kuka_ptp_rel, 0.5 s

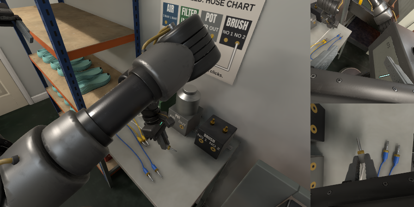R joints 116 27 -139 119 -73 4 87, 449 -367 87, -5 -42 -91, -99 10 0, 14. L joints 93 38 -33 128 -64 41 -53, 321 76 462, -24 -83 -50, -96 13 24, 110. Torso joints 780. Camera 82 -489 631, 69 31 -66, 43 -90 2

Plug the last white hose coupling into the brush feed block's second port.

R: PTP_REL {A1 3.67, A2 18.26, A3 -1.91, A4 6.49, A5 0.87, A6 -19.50, A7 -41.67}
R: GRIP(0.0)
L: PTP_REL {A1 -0.10, A2 0.07, A3 0.06, A4 0.15, A5 0.06, A6 -0.02, A7 0.04}
